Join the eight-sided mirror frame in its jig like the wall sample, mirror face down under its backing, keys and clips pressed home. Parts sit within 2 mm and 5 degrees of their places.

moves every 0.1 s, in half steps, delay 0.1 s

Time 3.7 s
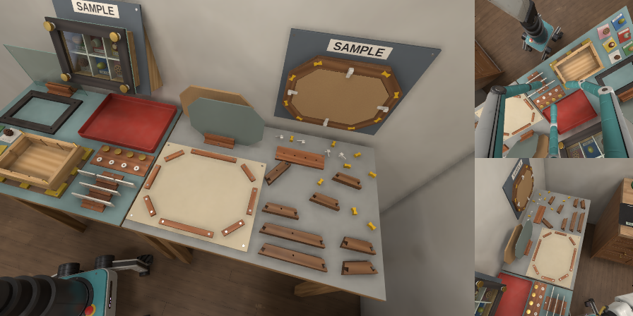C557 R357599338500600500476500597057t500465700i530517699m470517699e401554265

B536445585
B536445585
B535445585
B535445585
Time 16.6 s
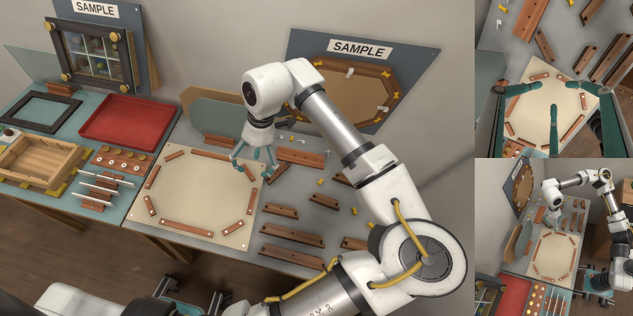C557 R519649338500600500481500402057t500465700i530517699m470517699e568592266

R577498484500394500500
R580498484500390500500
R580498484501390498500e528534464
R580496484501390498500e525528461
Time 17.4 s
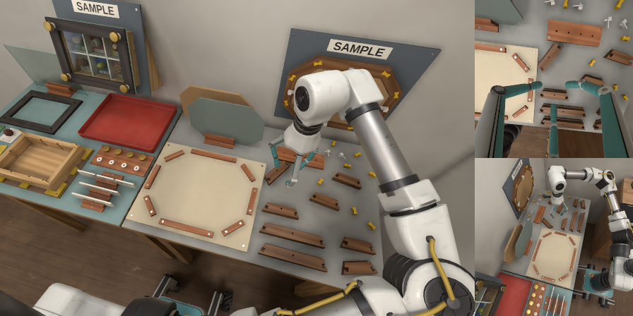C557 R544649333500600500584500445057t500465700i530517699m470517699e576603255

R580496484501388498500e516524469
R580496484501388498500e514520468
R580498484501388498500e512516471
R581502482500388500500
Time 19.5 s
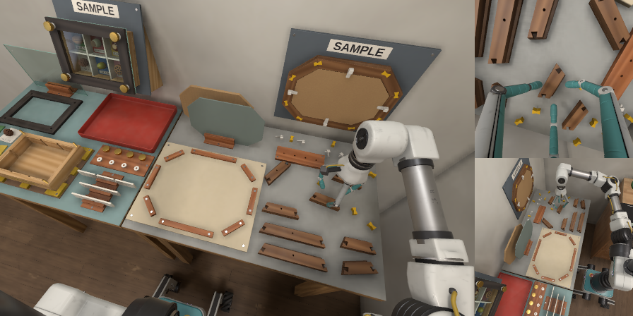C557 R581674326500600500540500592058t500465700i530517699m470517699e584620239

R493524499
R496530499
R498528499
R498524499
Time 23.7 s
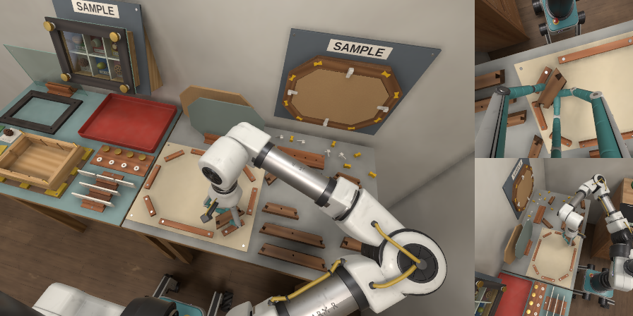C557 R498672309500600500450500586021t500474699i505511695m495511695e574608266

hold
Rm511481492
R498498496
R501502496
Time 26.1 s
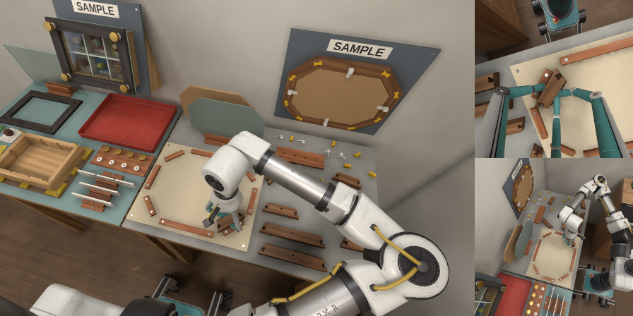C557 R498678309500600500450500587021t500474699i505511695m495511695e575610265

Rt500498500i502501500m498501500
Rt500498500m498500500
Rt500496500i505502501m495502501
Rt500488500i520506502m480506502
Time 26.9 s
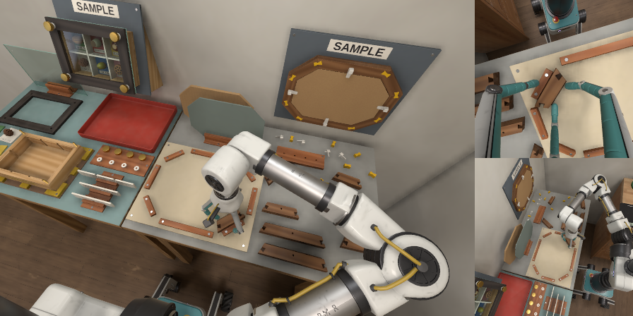C557 R498679309500600500450500587062t500456699i528518699m471518699e575610265

R505478507501516498500t500508500
R514462515501534498500t500508500i501500500
R526450525500552500500t500505500
R538454535500574500500e507488477
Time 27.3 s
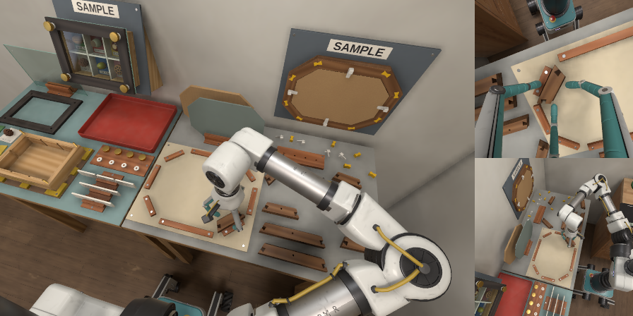C557 R500675310500600500460500592059t500463700i530518699m470518699e575609265

R546468545500592500500m499500500e507490477
R551484548500602500500e505492478
R554492551500606500500
R555496552501608498500
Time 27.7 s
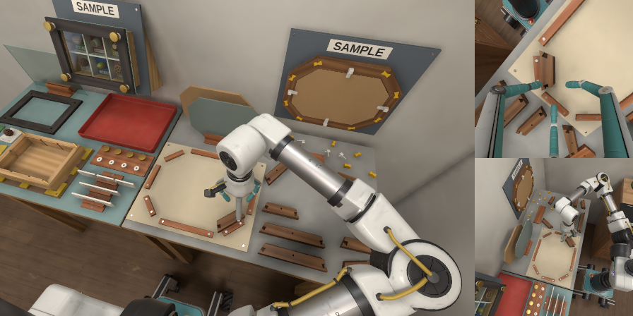C557 R507670317500600500508500600058t500464699i530518699m469518699e576607262

R557496554501610498500
R557496554501610498500
R557498554501610498500e501500496
R555498552501608498500e501496496
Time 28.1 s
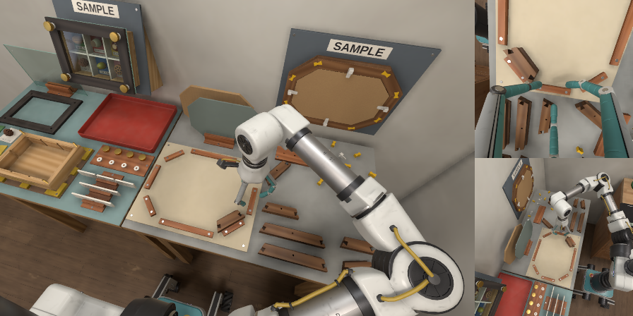C557 R517670326500600500563500578059t500464699i530518699m469518699e576607261

R555498552501608498500e498492499
R555498552501610498500
R555496552501610498500
R555498552501610498500
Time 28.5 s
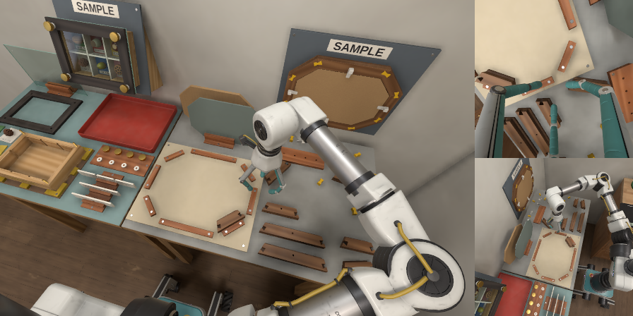C557 R526670334500600500596500528059t500464699i530518699m469518699e576606261

R557498554501610498500
R555498552501608498500e491496516
R554498551501606498500e490494518
R548498546501596498500e491494516
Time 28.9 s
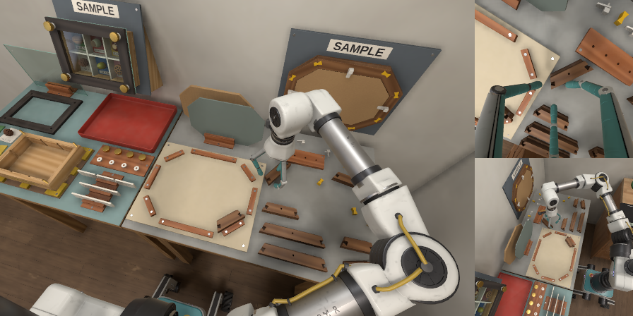C557 R535670343500600499595500469059t500464699i530518699m469518699e575606263

R542502541501584498500e494498513
R531508529501562498500e497502510
R520516517501540498500
R509514508501522498500
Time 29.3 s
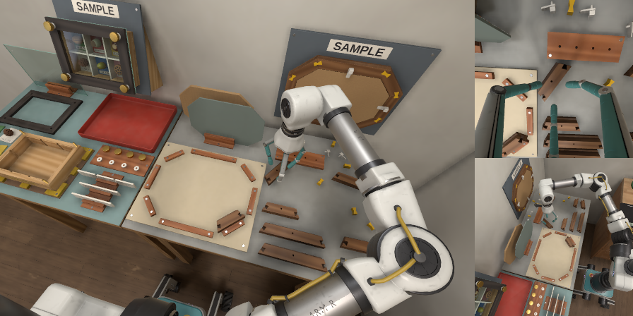C557 R542671349500600500573500431059t500464699i530518699m469518699e573604266

hold
hold
hold
hold
R497508503
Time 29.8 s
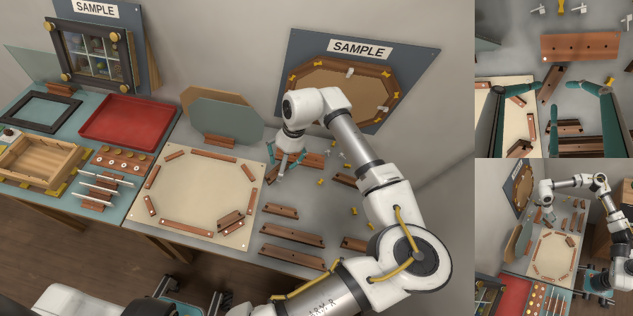C557 R543673350500600500568500427059t500464699i530518699m469518699e573605266

R498520506
R498530506
R497536503
R497530500
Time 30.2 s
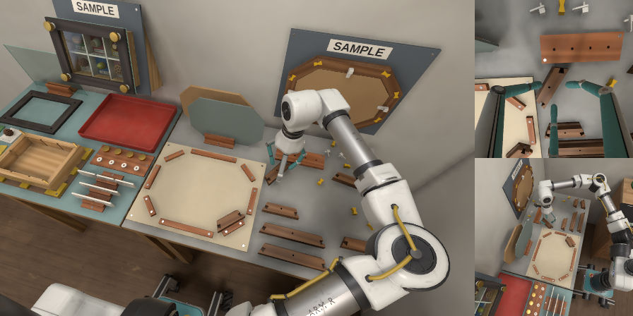C557 R543676351501600500568500427059t500464699i530518699m469518699e573606267

R497524497
R497514497
hold
hold
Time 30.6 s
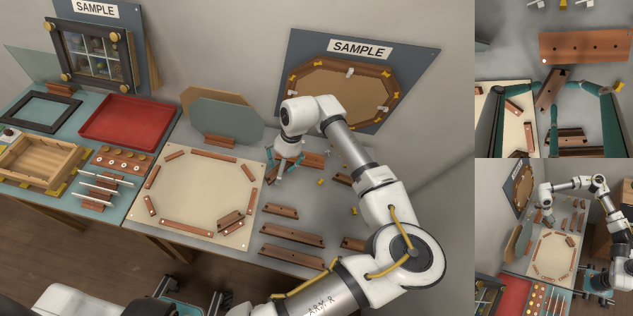C557 R543681351500600500568500427059t500464699i530518699m469518699e574608267

hold
hold
Rt500505500i496497500m505497500
Rt500511500i491494500m510494500
Rt500512500i490494500m510494500
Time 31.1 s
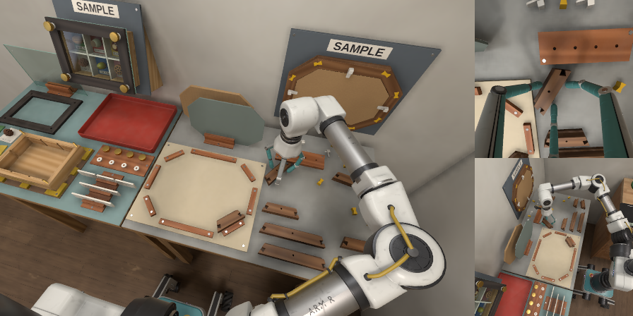C557 R543681351500600500568500427054t500467699i529517699m472517700e574608267

Rt500512500i490494500m510494500
Rt500501500i499499500m501499500
Rt500509497i490492496m511492496
Rt500519493i480485491m520485491
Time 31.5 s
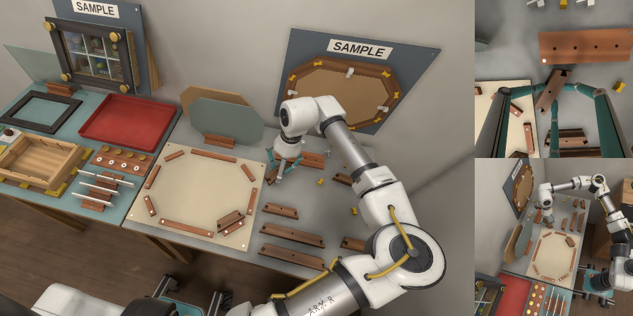C557 R543681351500600500568500427038t500474700i521514700m479514700e574608267

Rt500526491i474482488m527481488
Rt500526491i481483492m518482491
Rt500528491i489482495m511481494
R497490497t500527491i495480496m505480495
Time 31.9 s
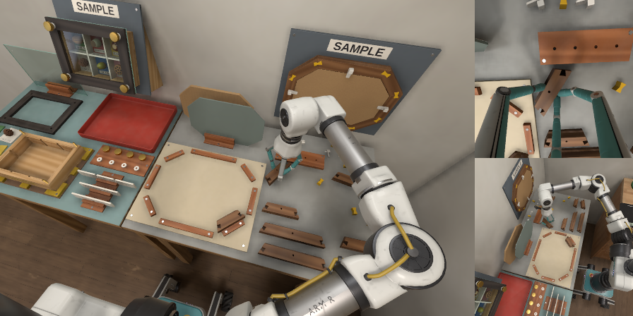C557 R543681351500600500568500427022t500474699i506511695m494511695e574608267

R497478497i496479496m505478495
R489458491500494500500i497479495m504478495
R477438481500488500500t500528491i499479496m503478495
R456434462500476500500e500476482
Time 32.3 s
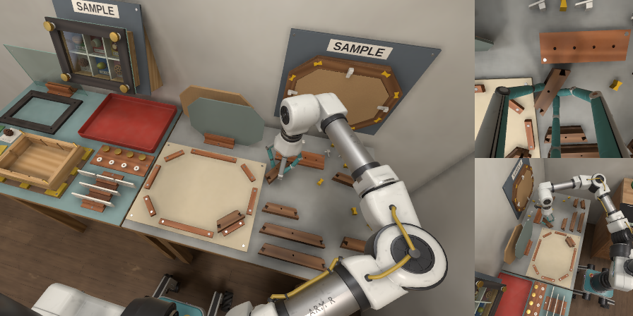C557 R542677350500600500569500428021t500473699i506510696m494510696e574607267

R433444440500464500500i500479496m500478496e505478473
R408464419500450500500i501479496m499478496
R393480404500440500500t500530490i502478496m498478496
R390494401499440502500
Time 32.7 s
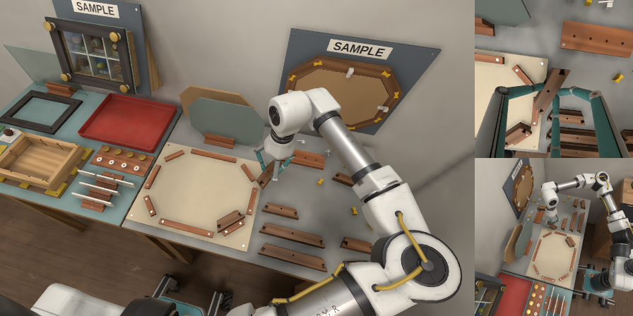C557 R532670341501600501582500443021t500472699i507509696m494509696e574604263

R401500410499444502500
R422508428499456502500e502500491
R445514450499470502500e501502496
R467516471499482502500
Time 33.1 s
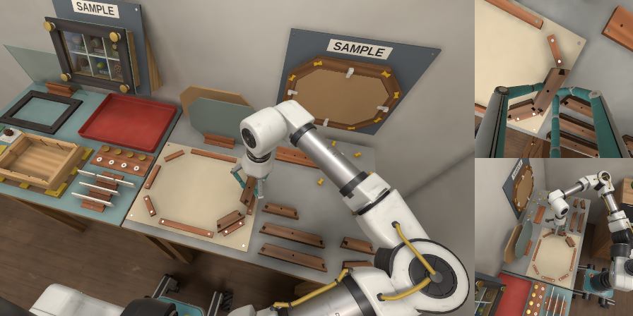C557 R517670328500600501595500469021t500472699i507508696m494508696e575603261

hold
R492504494
hold
hold
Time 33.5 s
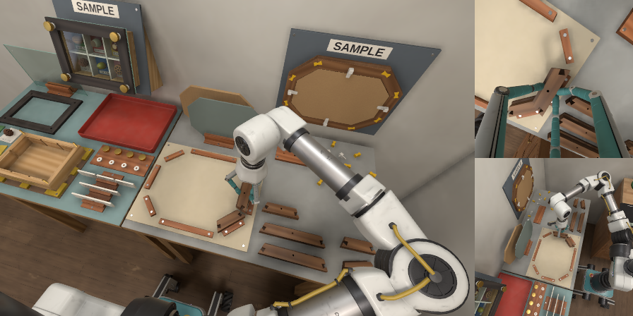C557 R514672326500600500597500475021t500472699i507508696m494508696e575603261

hold
R497502503500502500500
R497506503
R496516505
R497522503
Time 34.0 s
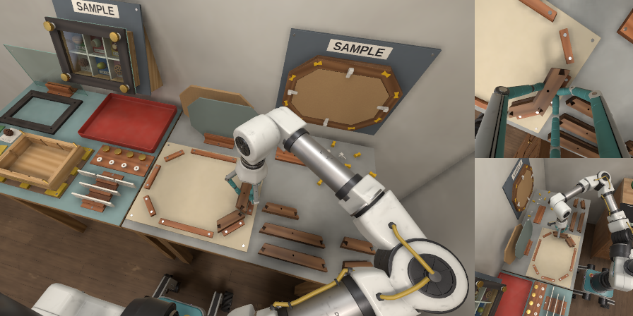C557 R514673326500600500597500474021t500472699i507508696m494508696e575604261

R497526500501502498500t500532490i502480497m498479497
R498524499
R497520497
R498514496
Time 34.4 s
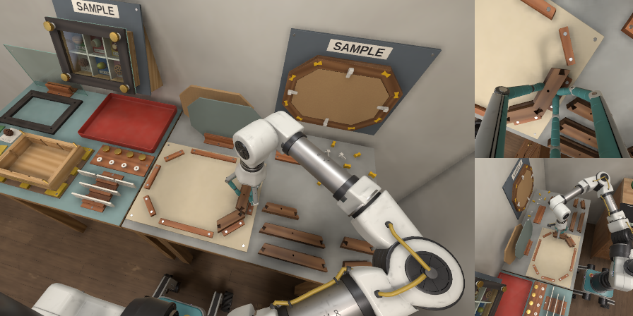C557 R514677326500600501596500473021t500472699i507508696m494509696e575605262

R500510494
hold
R500502494
hold
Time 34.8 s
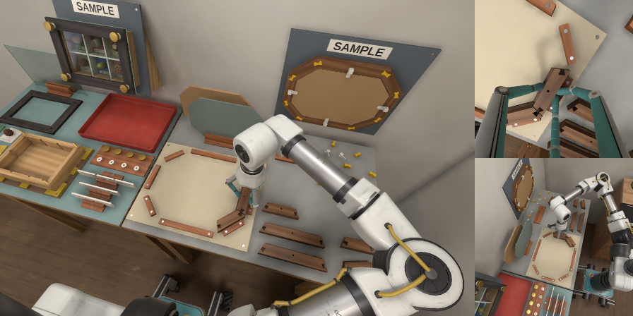C557 R514679326500600501596500473021t500472699i507508696m493508697e576606261

R500502497
hold
hold
R498498499500500500500
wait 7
Rt500523493i500488498m500487497
Rt500507498i500496499m500496499
Rt500499500i501500500m499500500
Rt500499500i502500500m499500500
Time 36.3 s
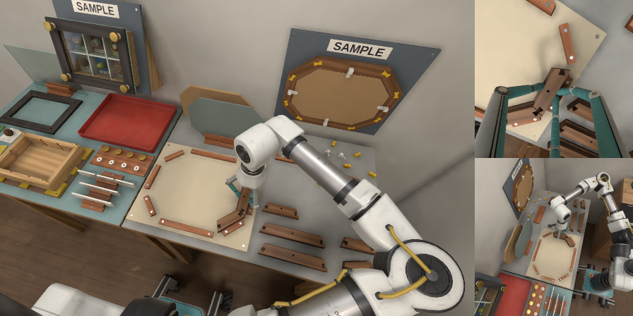C557 R515679326500600501596501473022t500471699i507509696m493509696e576607261

Rt500499500i503501500m498501500
Rt500498500i503501500m497501500
Rt500494500i510504501m489504501
Rt500488500i519508502m476509502
Rt500492500i519507503m473510503
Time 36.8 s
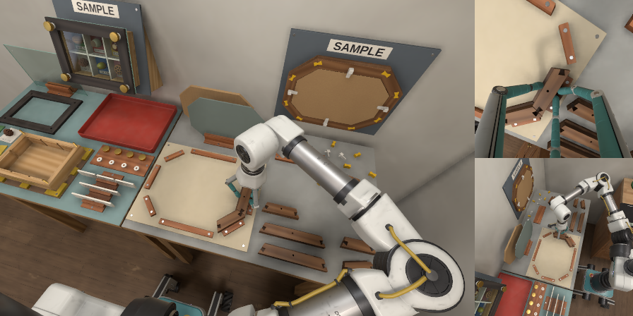C557 R515679326500600501596500473030t500467699i511511696m490511696e576607261

Rt500498500i517506502m475509502
R498496499t500504500i512504502m482507502
R500486497498500499500t500505500i510504501
R507472498498504499500t500504500i507503501
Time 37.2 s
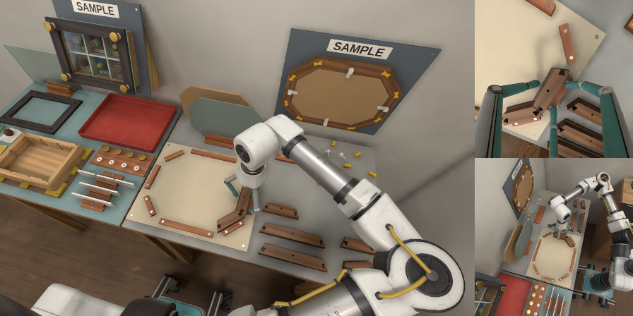C557 R514678326500600501596500473065t500460699i531518699m463520698e576606261

R526456504500516500500i500500501m503499501
R553448509500532500500i495498500m510496500
R592458518500554500500i494497500m511495500
R627474524500574500500e520514449
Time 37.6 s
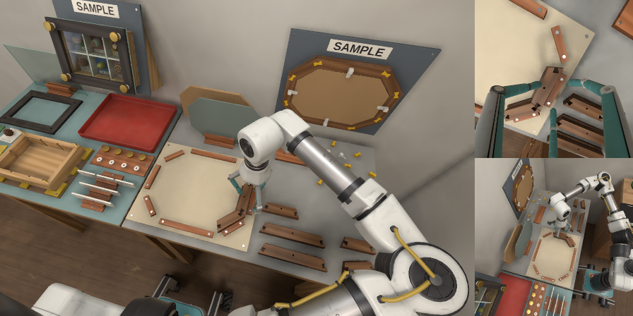C557 R518673326500600500594500467068t500464699i535520700m461521700e576605259

R651488529500588500500m504498500e521520447
R664494530500596500500e518520455
R671496530501600498500m501500500e513518466
R674498533500600497500
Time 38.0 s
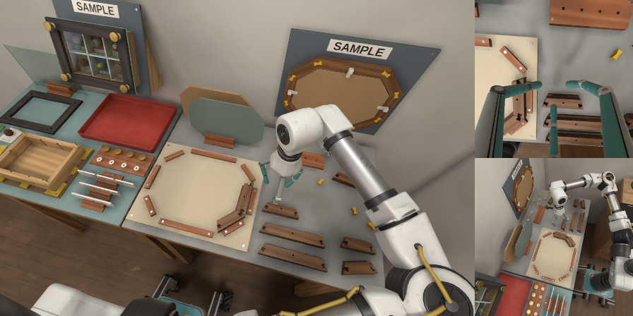C557 R540670331499600500571501430059t500464699i531518700m469517700e579608251

R674498533500600497500
R674498533500600497500
R673498532500602497500
R668496531500598497500e492500530
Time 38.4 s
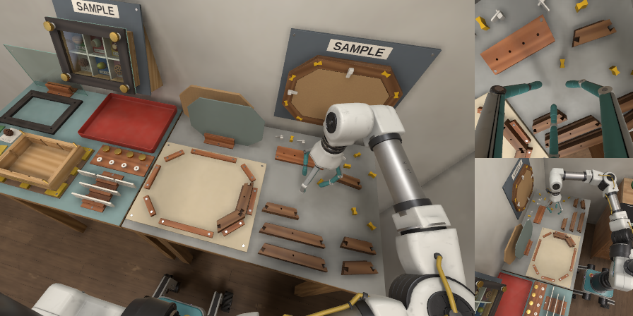C557 R568670336499600500523500403059t500464699i531518700m469518700e580610248

R653498528501590496500e490496533
R628502522501576496500
R591510517503554497500
R556516511503534497500
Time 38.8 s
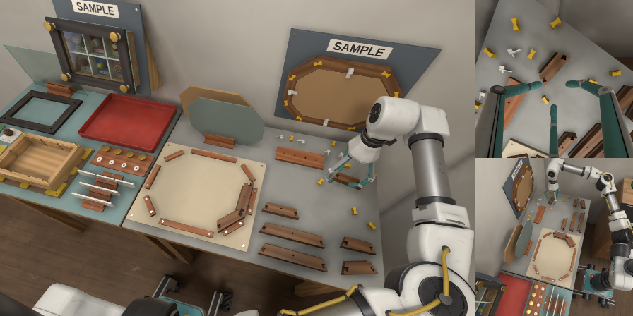C557 R594671341499600499473499404059t500464699i531518700m469518700e579610253

R527512505501518498500
hold
hold
hold
